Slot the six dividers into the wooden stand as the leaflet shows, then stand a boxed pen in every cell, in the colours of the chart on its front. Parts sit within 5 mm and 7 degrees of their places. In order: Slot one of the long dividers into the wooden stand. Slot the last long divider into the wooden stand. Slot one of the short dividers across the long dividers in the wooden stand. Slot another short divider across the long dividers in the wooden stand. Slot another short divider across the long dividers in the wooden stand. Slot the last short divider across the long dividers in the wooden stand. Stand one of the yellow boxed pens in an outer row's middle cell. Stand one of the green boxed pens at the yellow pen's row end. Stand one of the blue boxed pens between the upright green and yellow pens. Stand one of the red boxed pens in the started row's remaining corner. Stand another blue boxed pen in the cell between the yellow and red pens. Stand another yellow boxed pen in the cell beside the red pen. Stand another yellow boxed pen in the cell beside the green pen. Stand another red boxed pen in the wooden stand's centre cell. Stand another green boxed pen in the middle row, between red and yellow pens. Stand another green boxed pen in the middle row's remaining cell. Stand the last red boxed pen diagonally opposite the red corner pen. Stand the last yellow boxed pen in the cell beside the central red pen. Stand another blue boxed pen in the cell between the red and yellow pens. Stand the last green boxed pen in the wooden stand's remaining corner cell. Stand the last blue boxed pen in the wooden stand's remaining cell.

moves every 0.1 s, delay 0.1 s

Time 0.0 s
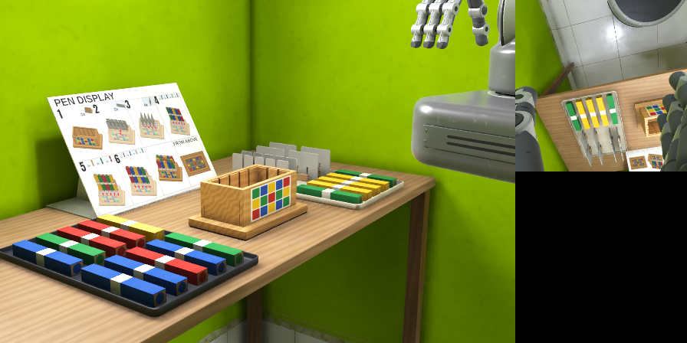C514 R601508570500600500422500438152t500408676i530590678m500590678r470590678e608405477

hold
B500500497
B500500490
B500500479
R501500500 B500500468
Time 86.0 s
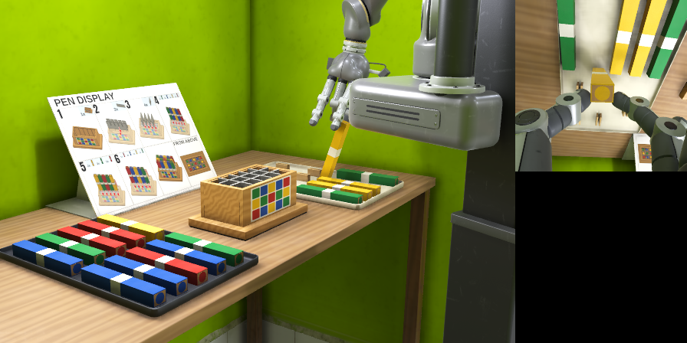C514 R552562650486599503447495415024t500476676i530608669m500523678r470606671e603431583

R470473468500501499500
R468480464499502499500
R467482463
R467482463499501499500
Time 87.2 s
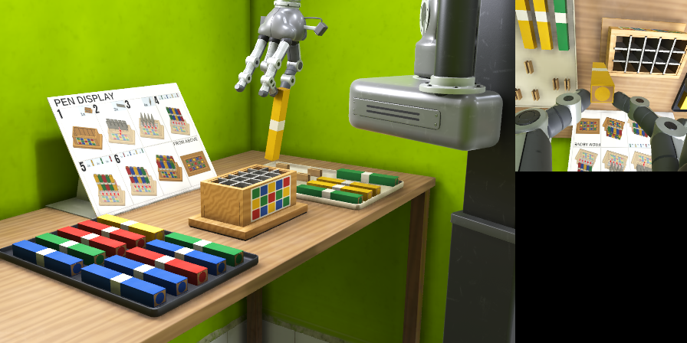C514 R510536601491600502442496419024t500476676i530605671m500523678r470610669e580409553

R470499459
R473500464
R478501471
R485501479
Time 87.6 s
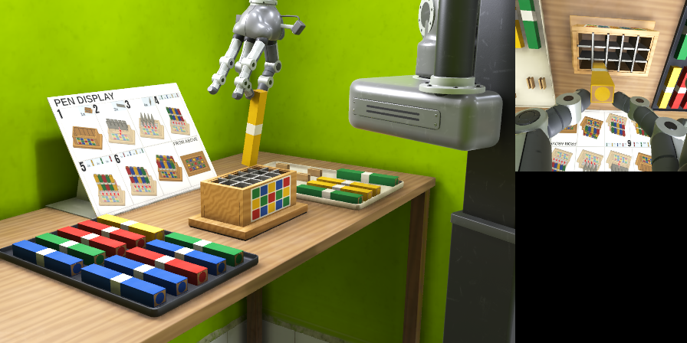C514 R497536584492600502442496419024t500476676i530605671m500523678r470610669e574407548

R491501486
R495500492
R497500496
hold
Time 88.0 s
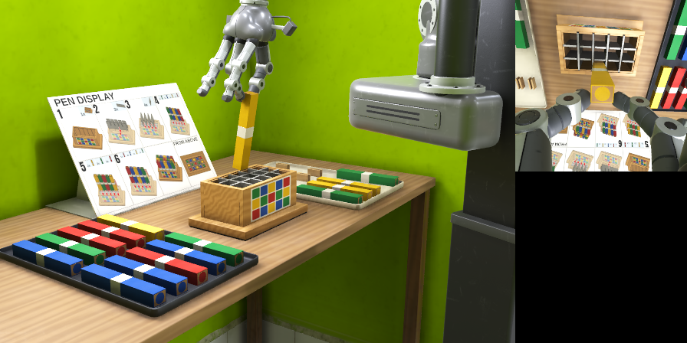C514 R493536579491600501442496419024t500476676i530605671m500523678r470610669e572407548

hold
hold
R500500500
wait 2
R498501501
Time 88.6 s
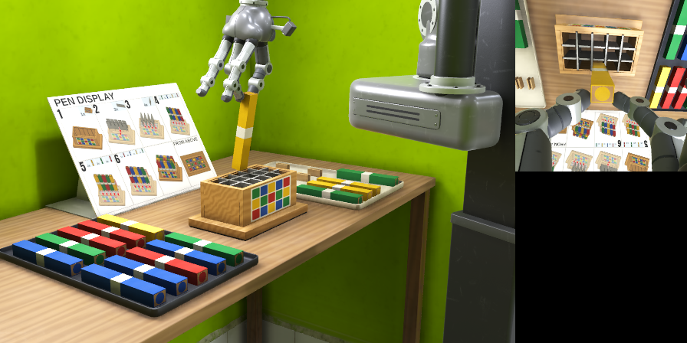C514 R493537579491600501442496419024t500476676i530605671m500523678r470610669e572407548

R496503502
R497504502
R499505501
R504507497
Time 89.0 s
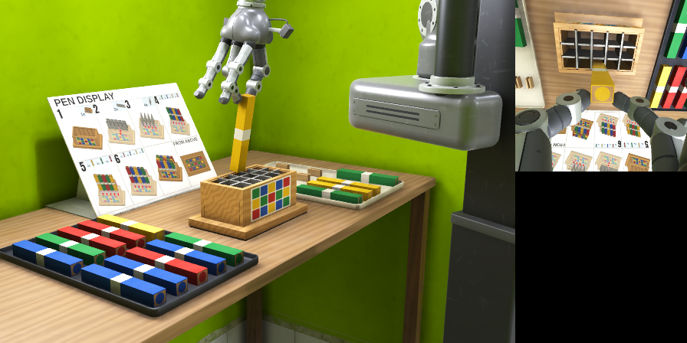C514 R492538579491600501442496419024t500476676i530605671m500523678r470610669e571408550

R508509494
R504507497
R498505501
R496503502
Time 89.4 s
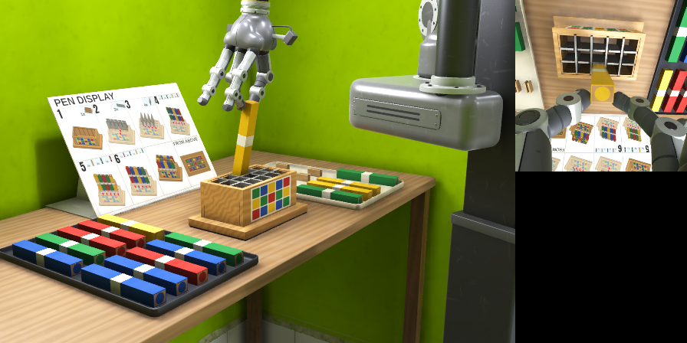C514 R494541578491600501442496419024t500476676i530605671m500523678r470610669e570409550

hold
hold
hold
R493512506
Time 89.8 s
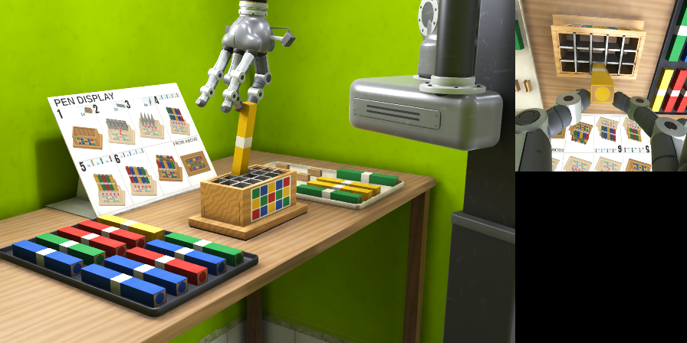C514 R493542578491600501442496419024t500476676i530605671m500523678r470610669e570409551

R487526511
R487533510
R491532507
R495524503
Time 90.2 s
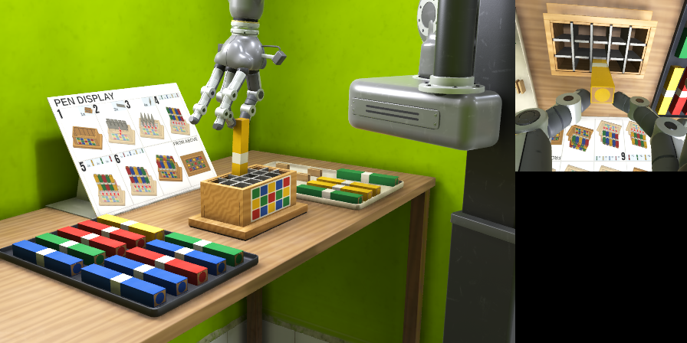C514 R488553582492600501442496419024t500476676i530605671m500523678r470610669e564415560

R498517501
R500509500500500501500
hold
hold
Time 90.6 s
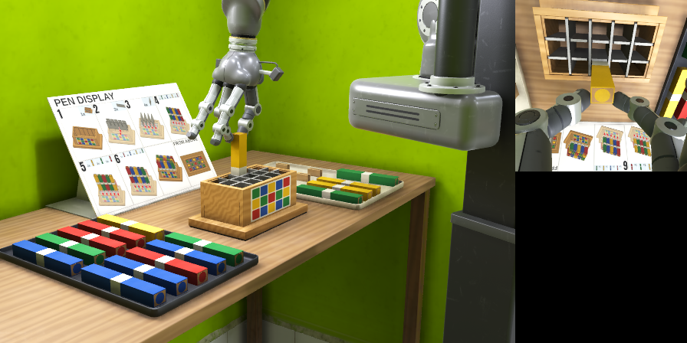C514 R487560583491600501442495419024t500476676i530605671m500523678r470610669e559419565

hold
Rt500503499m500495498r500503498
Rt500501500m500498500r500501499
Rt500499500m500501500r500500499
Rt500498500m500502500r500499501
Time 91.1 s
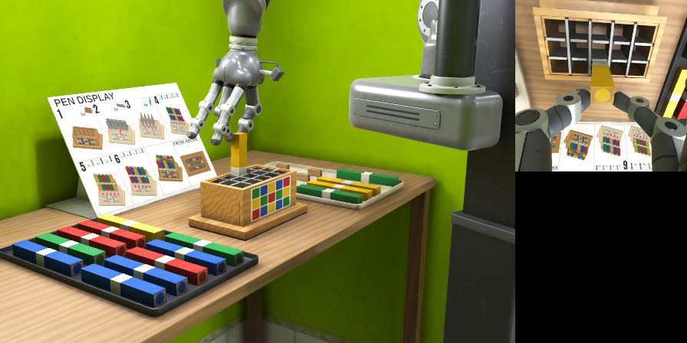C514 R487560583491600501442495419024t500476676i530605671m500524678r470611668e559419565

Rt500496500m500503500
Rt500496500m500503500
Rt500496500i500505497m500502500r500503498
Ri500512493r500508494
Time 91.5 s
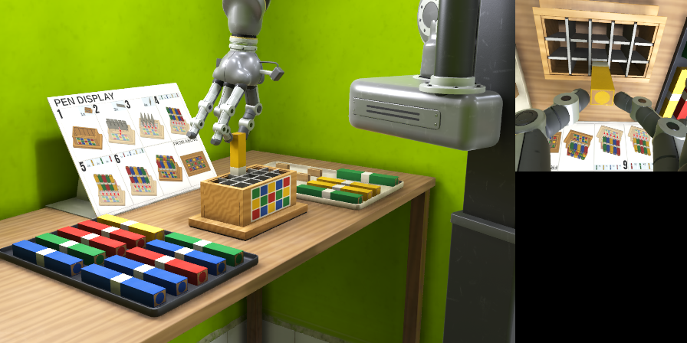C514 R487560583491600501442495419031t500472676i530605671m500527678r470611668e559419565

R500498500i500513491r500508493
R500487500i500511491r500507495
R502477502i500505496r500505496
R514477508500501500500i500507494r500507493
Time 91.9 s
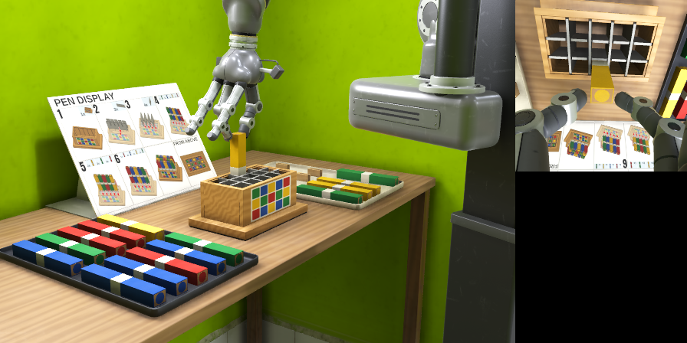C514 R487557583491600501442495419034t500470676i530617664m500527678r470617664e560418564

R527482516i500507494
R538491523500501500500r500504497
R544499527501502500500i500504496r500503497
R547505528i500502498r500504496
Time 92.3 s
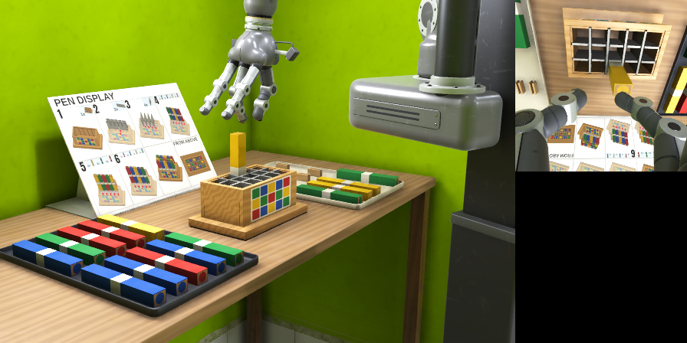C514 R495549588490600501441495419034t500470676i530622660m500527678r470620661e570413559

R547507528500501501500i500502498
R545511528500502501500i500504497
R545516528
R544519527501501500500i500501498
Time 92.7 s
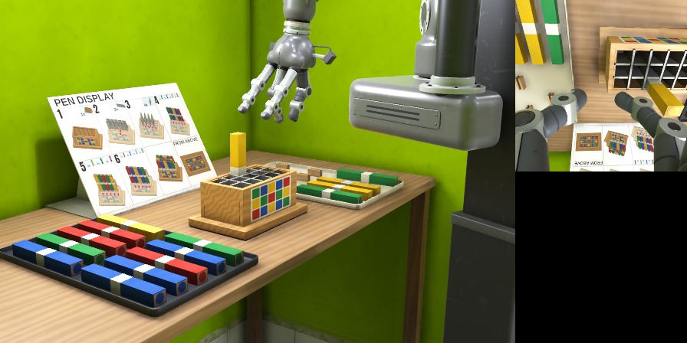C514 R518552602489599502439495421034t500470676i530623658m500527678r470624657e581412560

R543520526501502500500
R544520526501502500500
R544520526i500501500
R543520527501501500500i500500501
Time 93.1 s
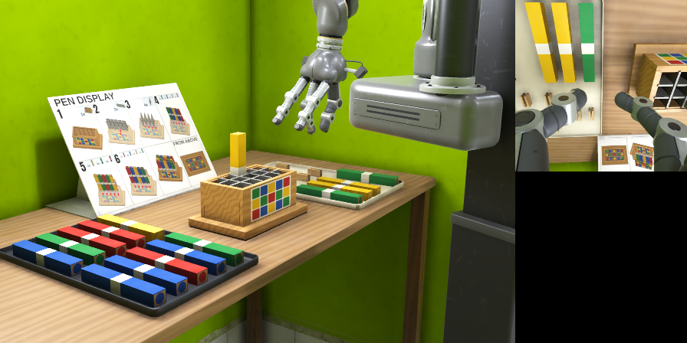C514 R537561613488599503437495422034t500470676i530624657m500527678r470625657e590416567

R543520527501502500500i500500501
R543521526501502500500
R544521526501502500500
R543520526i500501499
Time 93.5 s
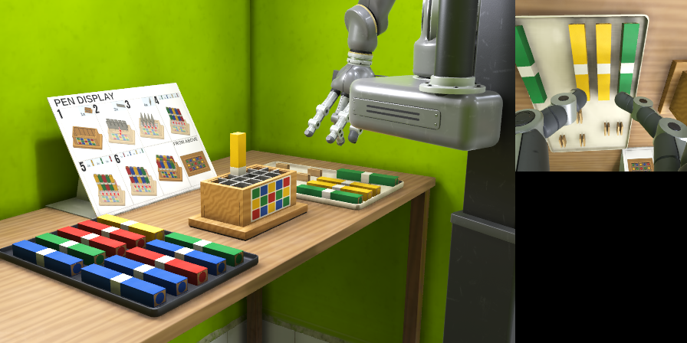C514 R554569624488599503436495423034t500470676i530625657m500527678r470625657e600423575

R543520526501501500500
R543521526502502501500
R542521525
R536521521501501500500
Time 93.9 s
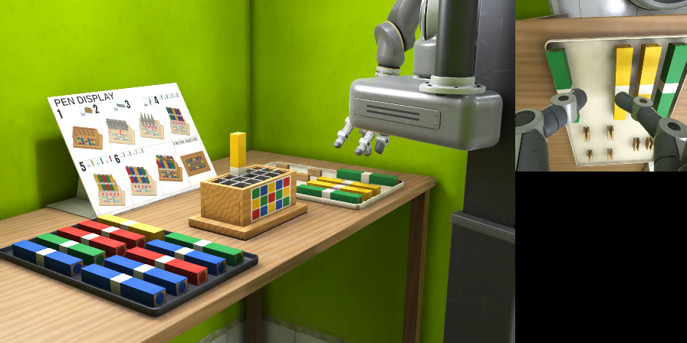C514 R576580637487599505434495425034t500470676i530623658m500527678r470625657e613432581

R528520517
R518516512
R511511507
R505506503
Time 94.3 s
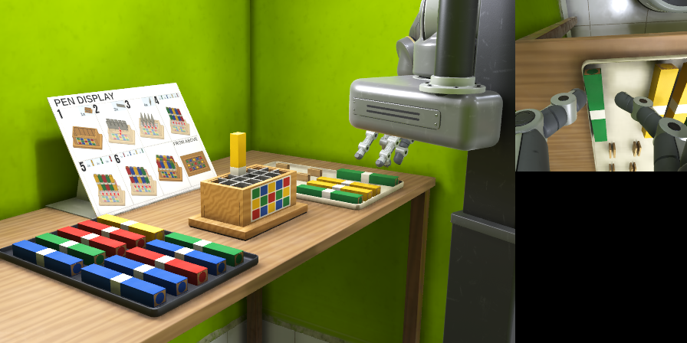C514 R588588645486599505434495425034t500470676i530623658m500527678r470625657e621442586

hold
hold
hold
hold
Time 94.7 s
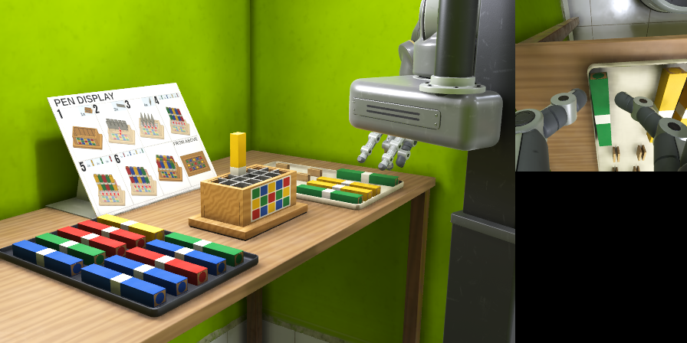C514 R590590646487599506434495425034t500470676i530623658m500527678r470625657e621443587

R500509500t500502499m500498499
R500518500500501500500m500499500
R500518500m500499500
R498512498t500501500
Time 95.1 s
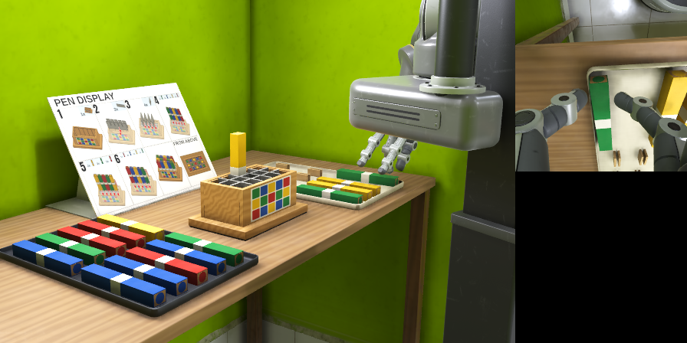C514 R590594646487599506433495426032t500471676i530623658m500526678r470625657e621445589

R489505487
R482501478
R488499485
R498500497
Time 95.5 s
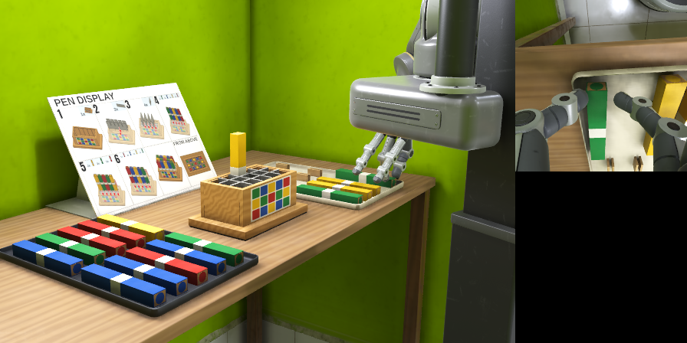C514 R586598641487599506433495426031t500472676i530623658m500526678r470625657e618445590

hold
R501501501
R501504501
R502509502
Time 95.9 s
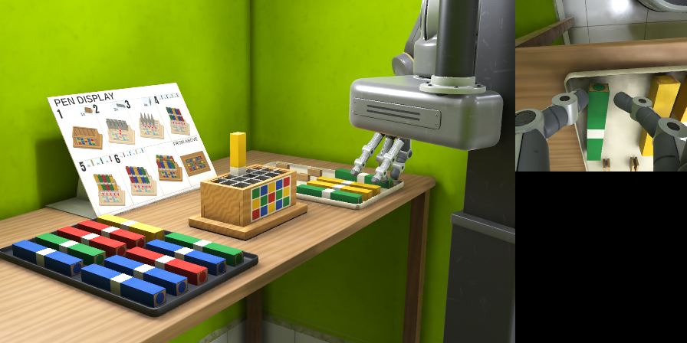C514 R586598640487599506433495426031t500472676i530623658m500526678r470625657e617445590

R501509501
R500505500
hold
hold
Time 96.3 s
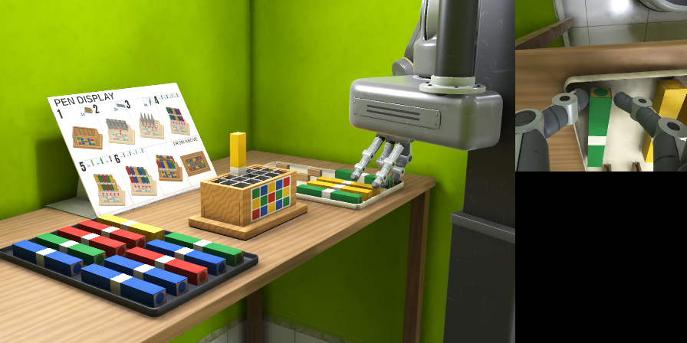C514 R586601641487599506433495426031t500472676i530623658m500526678r470625657e617447591

hold
Rt500505500m500495500
hold
Rm500495500
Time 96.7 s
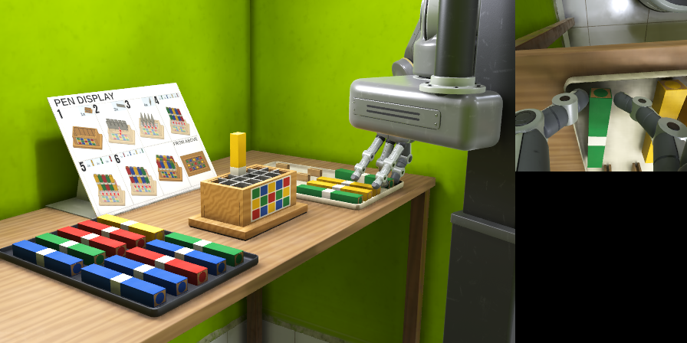C514 R586601641487599506433495426029t500473676i530623658m500525678r470625657e617447591

Rt500502499i500500499m500496498r500498502
Rt500502499i500497503m500494498r500494505
Rt500504499i500495504m500493498r500493506
R499489501i500496503r500492506
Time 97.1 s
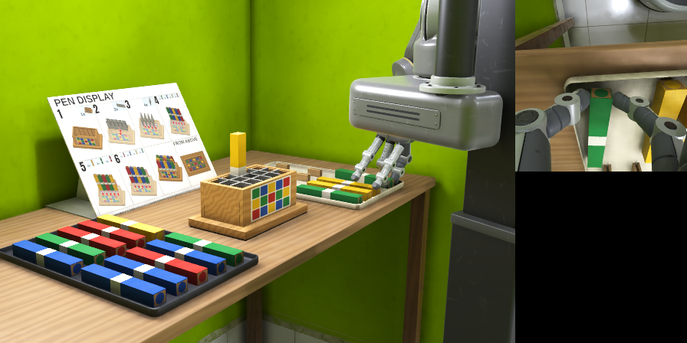C514 R586601641487599506433495426025t500475676i530620661m500523678r470623659e617447591

R497470503i500496503r500492506
R493455506i500494504r500492506
R488450510i500494504r500492505
R483452517i500494504r500493504
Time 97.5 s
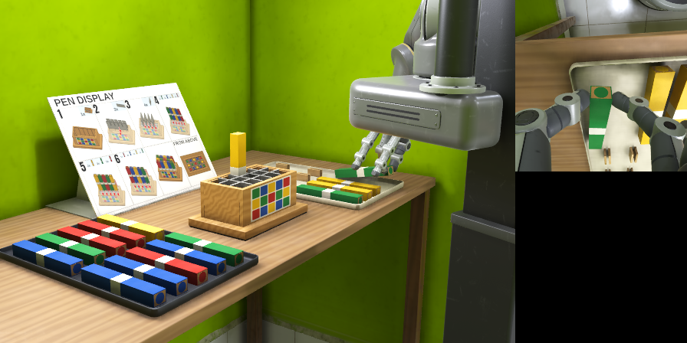C514 R584589642487599506433496426024t500475676i530615665m500522678r470613666e617440586

R477456523i500494504
R471459525
R468462523
R468464510500499500500
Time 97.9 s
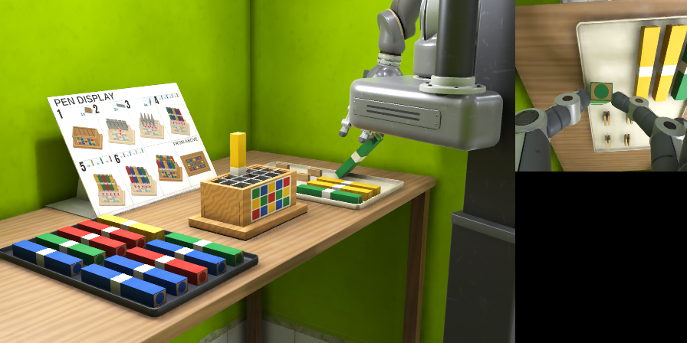C514 R575569651487599506433496426024t500475676i530607670m500522678r470606670e612432581

R470466487499498499500
R469470469499498499500
R467477462499498499500
R465483460498497498500
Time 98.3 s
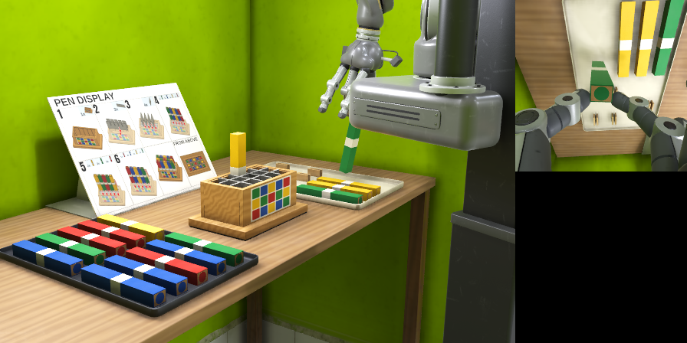C514 R561554647488599505434496425024t500475676i530607671m500522678r470606670e605424575

R465485460
R464485460498498499500
R465484460498498499500
R465485460498498499500
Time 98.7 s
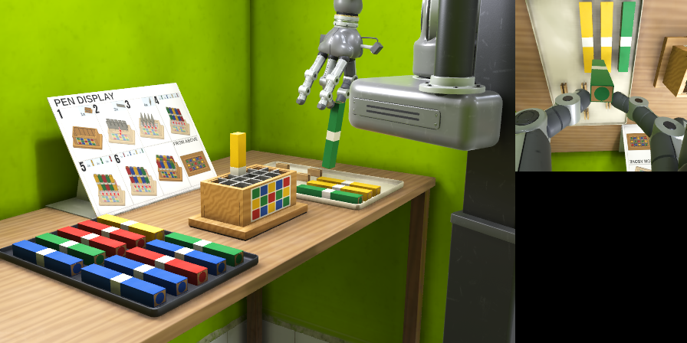C514 R545547630490599503437496422023t500475676i530607671m500522678r470606670e596415565

R464485460498497499500
R465485460498497499500
R465486460498498499500
R465488459499498499500
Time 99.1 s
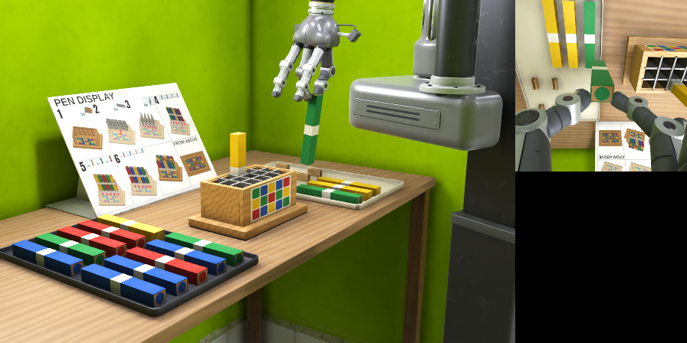C514 R530540612492600501440496420023t500476676i530607671m500521678r470606670e588409554

R465491458499498499500
R465494457t500505499i500499500r500499501
R465497457
R467499457
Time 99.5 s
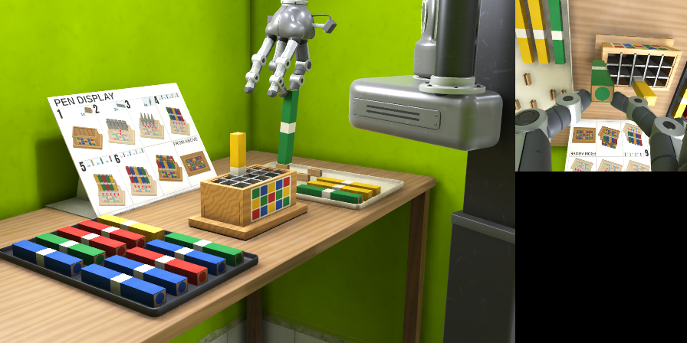C514 R514536593494600500442496419022t500476676i530606671m500521678r470606670e581406546

R467500456
R467500456
R466501457
R467501466
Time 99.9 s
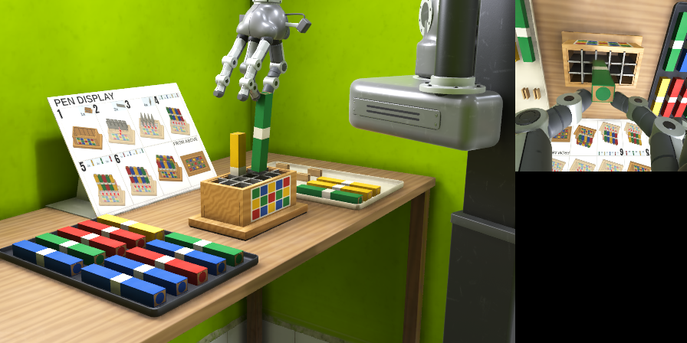C514 R499536573494600500441497419021t500477676i530605671m500521678r470605671e575405542

R467501481
R473501494
R482501502
R490500503
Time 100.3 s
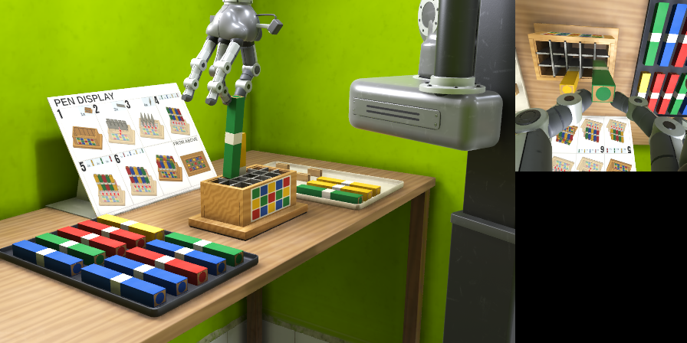C514 R485536563494600500442496419021t500477676i530605671m500521678r470605671e567408547

R495500502
R498500502
hold
hold
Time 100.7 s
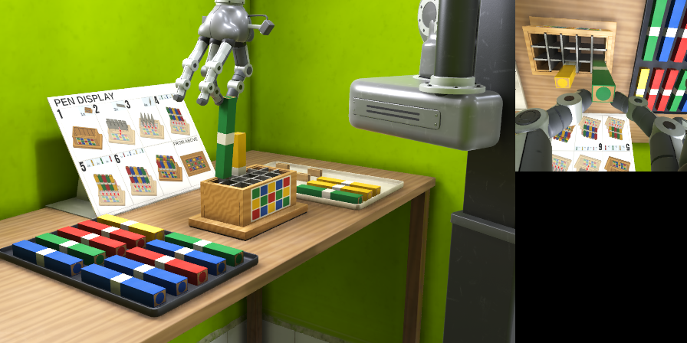C514 R482537564494600499442496419021t500477676i530605671m500521678r470605671e565409550

hold
hold
hold
R496501502
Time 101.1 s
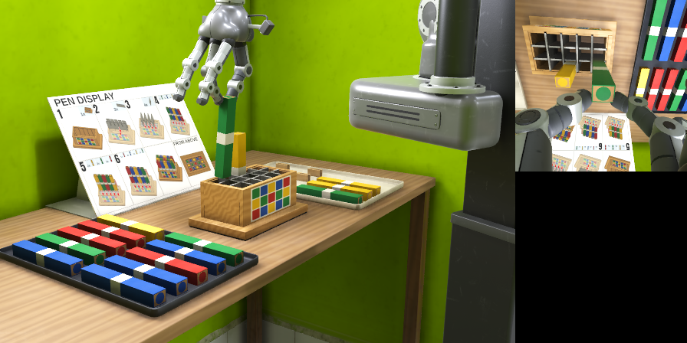C514 R482536564494600499442496419021t500477676i530605671m500521678r470605671e566409550

R493502504
R492502505
R494502504
R497502502
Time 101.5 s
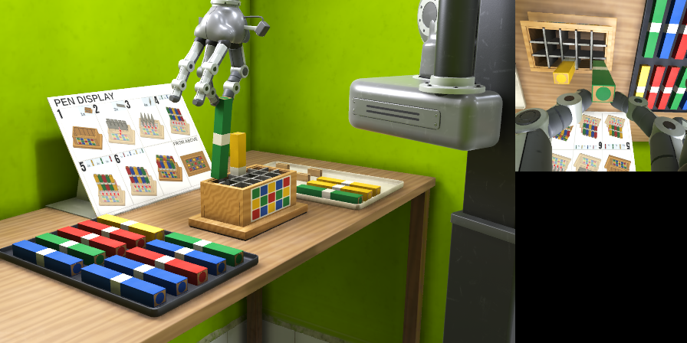C514 R480537566494600499442496419021t500477676i530605671m500521678r470605671e564411552

R498502501
R503505498
R508508494
R504507497
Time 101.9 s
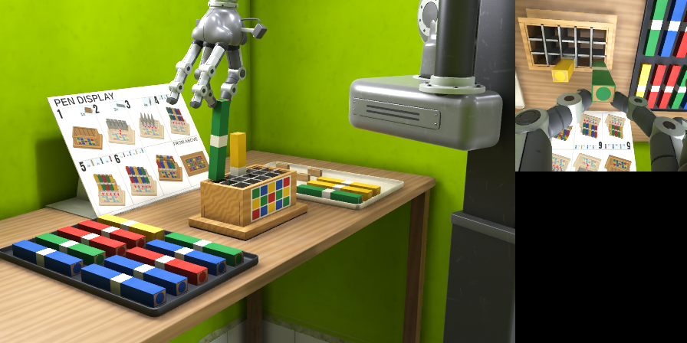C514 R479539566494600499442496419021t500477676i530605671m500521678r470605671e563411553

R498505501
R496503503
hold
hold
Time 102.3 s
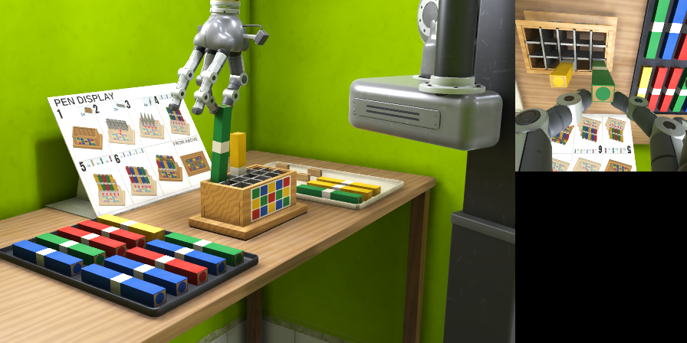C514 R480541566494600499442496419022t500477676i530605671m500522678r470605671e562412554

hold
R496514503
R492527507
R493533507
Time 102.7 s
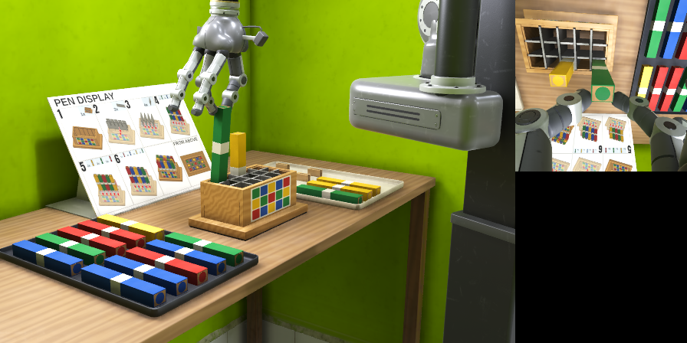C514 R480542566494600500442496419023t500477676i530606671m500523678r470605671e560413556

R495531504
R498524501500500501500
R499516501
hold
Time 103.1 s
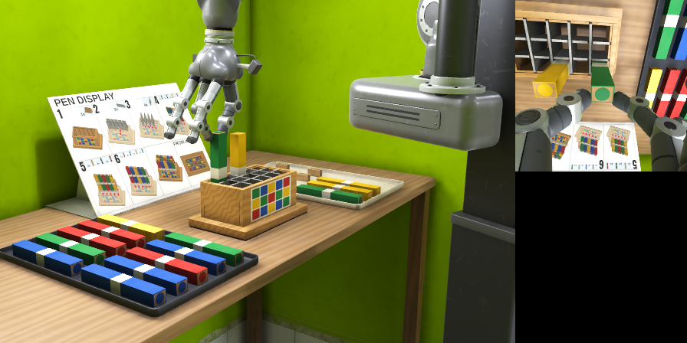C514 R477557568494600499442496419023t500476676i530606671m500523678r470605671e553420563

R500501500
hold
hold
R500500500t500503499m500495499
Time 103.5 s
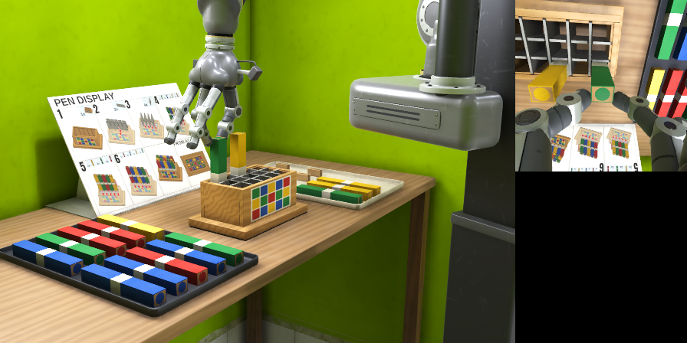C514 R477559568493600499442495419023t500476676i530606671m500523678r470605671e552421564

Rt500501500m500498500
Rt500499500m500501500
Rt500498500m500502500
Rt500497500m500503500
Rt500495500m500504500
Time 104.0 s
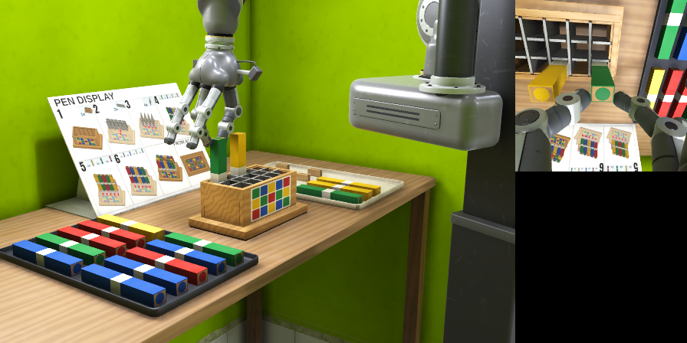C514 R477559568493600499442495419027t500475676i530606671m500525679r470605671e552421564

Ri500503498m500502500r500504498
Ri500511493m500501499r500511493
Ri500513491r500514490
Ri500512491r500512490
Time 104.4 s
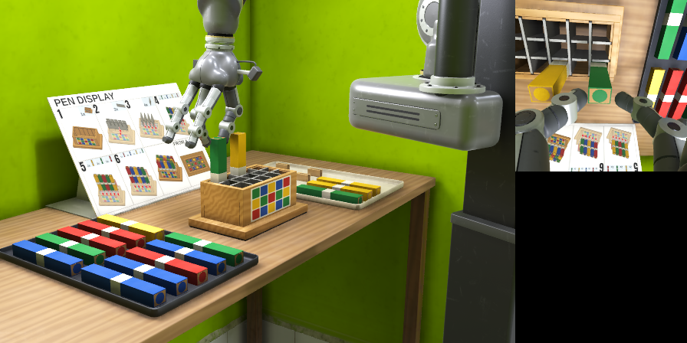C514 R477559568493600499442495419034t500470676i530612666m500528678r470612667e552421564

R500498500i500509493r500509493e502500503
R500487500
R501477498i500503497r500503498
R502478486i500501499
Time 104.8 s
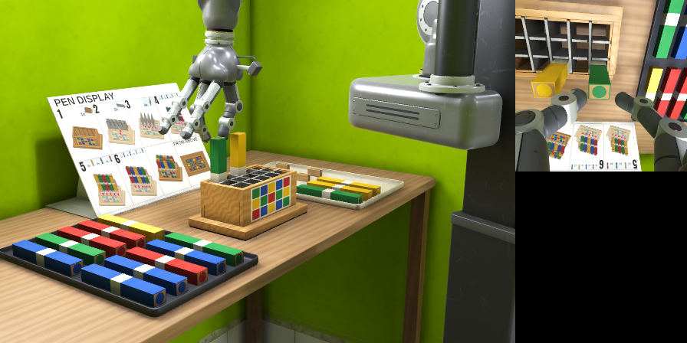C514 R477555568493600499441495419034t500470676i530623658m500528678r470624658e553420564

R502485472501499501500i500501499
R502496461
R503505454501499501500
R504515454
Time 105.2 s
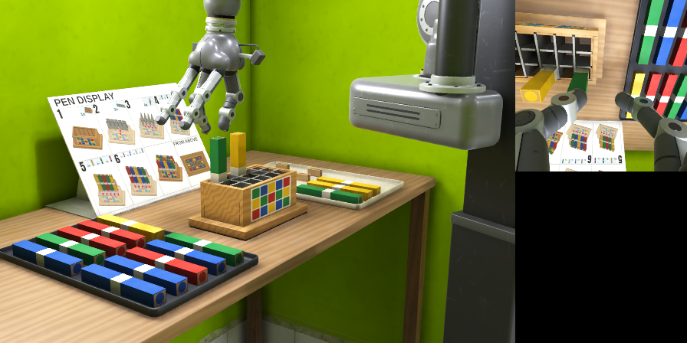C514 R478550555492600500442496418034t500470676i530624657m500528678r470624658e556414556

R504522457500500502500
R503527459500499502500
R503528459
R503528459501499502500
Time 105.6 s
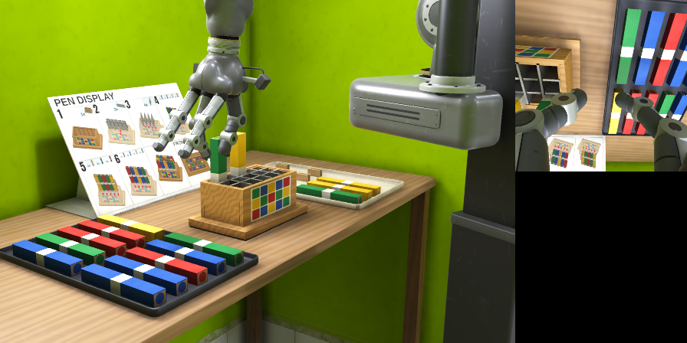C514 R479561536490600501443496418034t500470676i530624657m500528678r470624658e548414549

R503528460
R504527460501499502500e471511479
R504527461e471514483
R503527462500499502500e470515481
